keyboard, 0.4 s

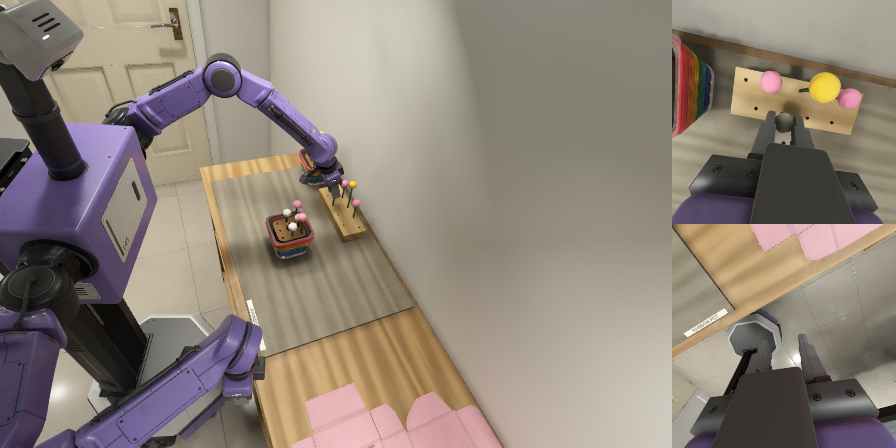R -93 799 257, 0 100 0, 9 0 -100, 40. L 100 872 940, 29 95 13, 40 0 -92, 25. Base. Camera 989, 9 74 67, 99 -12 0

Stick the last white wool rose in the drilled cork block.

L> a48 r44 s32 x3
